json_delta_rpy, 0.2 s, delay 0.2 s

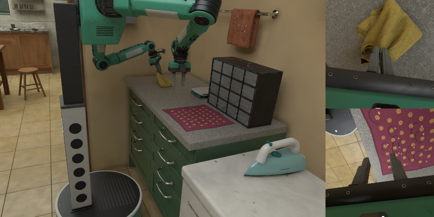R 414 -234 1100, 0 0 -100, 100 -7 0, 40. L 553 362 1025, 43 -1 -90, -71 -62 -33, 4. Base. Camera -186 -1394 1485, 38 85 -38, 92 -39 5

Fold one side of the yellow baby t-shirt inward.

{"left": {"position": {"x": 0.2, "y": -8.4, "z": 6.7}, "rotation": {"roll": 2.4, "pitch": 1.5, "yaw": -5.0}, "grip": 0.03}}
